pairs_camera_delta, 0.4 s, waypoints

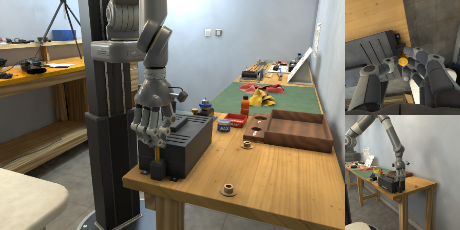R -44 67 805, 1 95 31, -64 24 -73, 19, tips 0 -21 175, 30 11 175, 0 22 179, -30 13 176. Base. Camera 440, 0 -95 -30

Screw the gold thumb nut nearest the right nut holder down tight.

position x=-2 y=+0 z=+0 rotation rx=+0.5 ry=+45.5 rz=+14.9 grip=-15 thumb thumb_x=+0 thumb_y=+15 thumb_z=-5 index index_x=+0 index_y=-1 index_z=+0 middle middle_x=+0 middle_y=-15 middle_z=-5 ring ring_x=+0 ring_y=-1 ring_z=-1 | base forward=+0 left=+0 turn_left=+0.0
